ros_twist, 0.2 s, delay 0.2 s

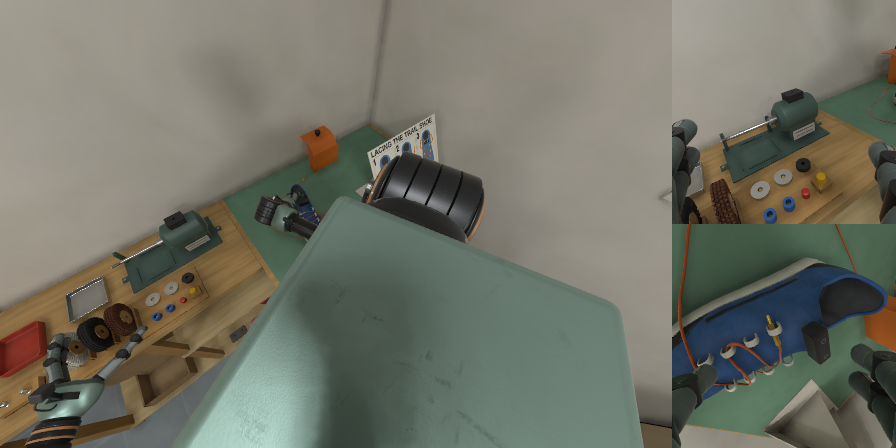R 446 -457 940, 5 -62 -78, 53 -65 55, 103, tips 0 -61 146, 12 59 147, -12 59 147. L 589 134 1075, 62 -76 -19, -78 -59 -20, 126, tips 0 75 145, 12 -74 147, -12 -74 147. Base. Head -62 57. Camera 86 -62 1649, 25 -48 -84, -89 -46 0

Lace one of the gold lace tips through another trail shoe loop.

right_twist: {linear: {x: 0.024, y: 0.003, z: -0.011}, angular: {x: -0.06, y: 1.18, z: 1.32}}
right_gripper: {position: 0.077}
right_thumb: {thumb_x: 0.000, thumb_y: 0.022, thumb_z: -0.004}
right_index: {index_x: 0.000, index_y: -0.031, index_z: -0.013}
right_middle: {middle_x: 0.000, middle_y: -0.037, middle_z: -0.025}
left_twist: {linear: {x: 0.000, y: 0.000, z: 0.000}, angular: {x: 0.00, y: 0.00, z: 0.00}}
left_gripper: {position: 0.126}
left_thumb: {thumb_x: 0.000, thumb_y: 0.000, thumb_z: 0.000}
left_index: {index_x: 0.000, index_y: 0.000, index_z: 0.000}
left_middle: {middle_x: 0.000, middle_y: 0.000, middle_z: 0.000}
cmd_vel: {linear: {x: 0.000, y: 0.000}, angular: {z: 0.00}}
head: {pan: 0.00, tilt: 0.00}
